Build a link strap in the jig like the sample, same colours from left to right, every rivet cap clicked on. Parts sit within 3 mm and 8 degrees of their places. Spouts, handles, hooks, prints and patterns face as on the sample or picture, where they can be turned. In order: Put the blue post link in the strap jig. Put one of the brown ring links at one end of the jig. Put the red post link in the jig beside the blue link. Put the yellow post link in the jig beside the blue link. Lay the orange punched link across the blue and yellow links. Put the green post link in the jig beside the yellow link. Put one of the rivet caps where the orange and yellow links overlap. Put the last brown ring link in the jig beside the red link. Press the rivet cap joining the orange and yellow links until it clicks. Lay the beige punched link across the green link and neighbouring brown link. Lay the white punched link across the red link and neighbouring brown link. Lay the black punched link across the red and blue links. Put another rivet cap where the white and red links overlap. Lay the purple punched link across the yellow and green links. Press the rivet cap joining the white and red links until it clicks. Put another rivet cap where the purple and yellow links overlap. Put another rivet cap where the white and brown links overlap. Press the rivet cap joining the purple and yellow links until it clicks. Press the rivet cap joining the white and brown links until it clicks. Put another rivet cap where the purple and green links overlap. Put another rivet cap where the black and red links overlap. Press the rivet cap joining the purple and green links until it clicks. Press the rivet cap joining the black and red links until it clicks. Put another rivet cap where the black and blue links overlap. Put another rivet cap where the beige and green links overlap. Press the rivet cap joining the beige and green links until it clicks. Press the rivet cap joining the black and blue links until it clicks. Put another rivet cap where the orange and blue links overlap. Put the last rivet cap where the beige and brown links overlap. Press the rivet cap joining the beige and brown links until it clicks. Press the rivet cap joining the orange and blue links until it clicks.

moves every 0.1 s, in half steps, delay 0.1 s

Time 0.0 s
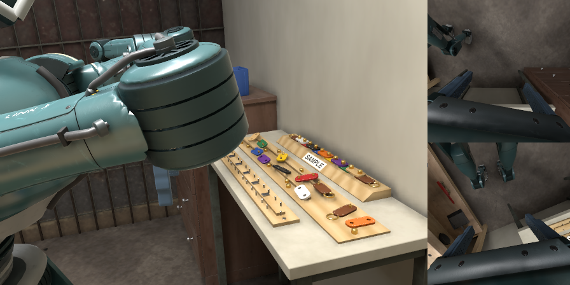C517 R478564402499600501498499600110e496515328 L418566542500600500498500600110e479511497

hold
L499494497500498500500
L499484493502496501500
L498458483506490506500
L495426470511482510500
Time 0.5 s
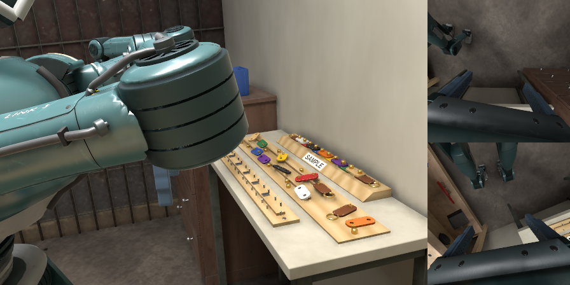C517 R478564402499600501498499600110e496515328 L418563541499600501496499600110e479511496

L487398461517472516500
L480384457524466519500
L476378456528462524500
L475374453533460527500
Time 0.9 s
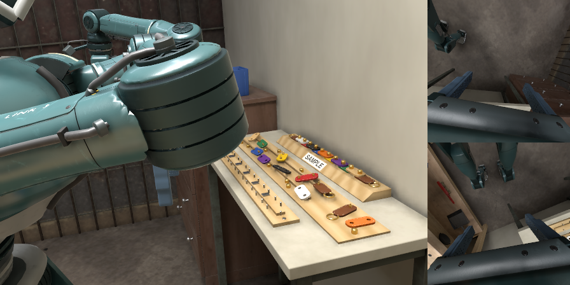C517 R478564402499600500498499600110e496515328 L416545534488599512480486597110e484510488

L478374448539458530500
L481374442541458533500
L487376439545456535500
L494378434547456536500
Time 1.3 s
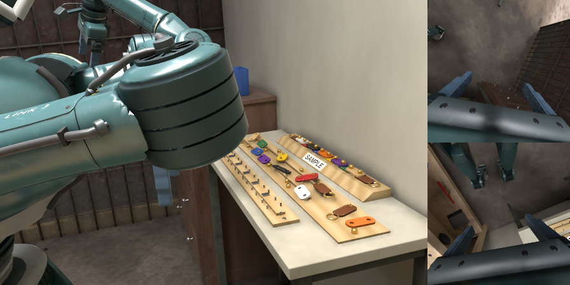C517 R478564402499600500498499600110e496515328 L411515521458585532458451576110e489514482

L504382425548456537500
L513386416550456538500
L524394408552456539500
L534402402554456540500
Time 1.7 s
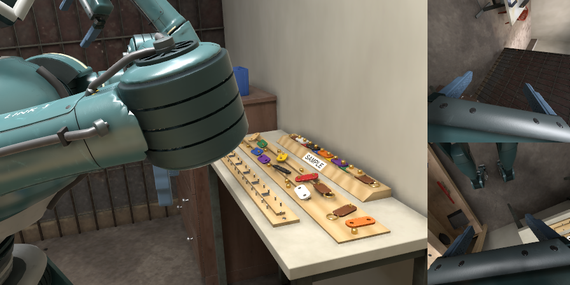C517 R478564402499600501498499600110e496515328 L413491504428557540456418538110e491524480

L544414396555456538500
L553424392553458537500
L562436388554456535500
L571450384554456535500
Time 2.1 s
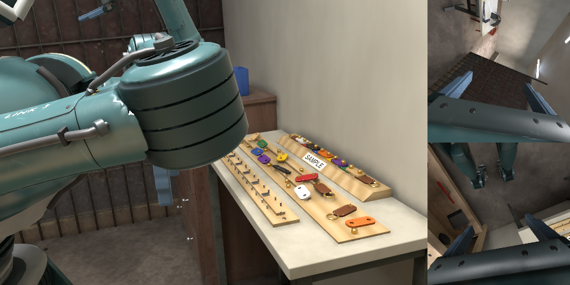C517 R478564402499600501498499600110e496515328 L423474482407520529476403492110e489534483

L578466383555454533500
L585480382556454532500
L589496384555452529500
L594510387557448525500
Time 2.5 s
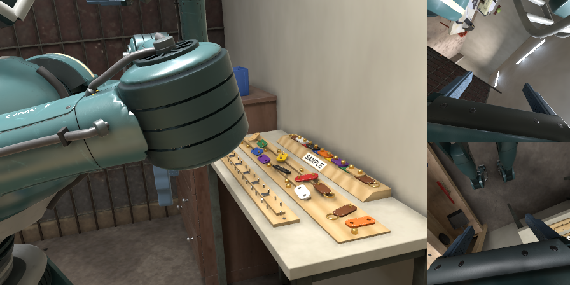C517 R478564402499600501498499600110e496515328 L437469461400494504503410456110e485540490

L597526393557446521500
L603540400556444518500
L606556407557440512500
L607568417561438505500
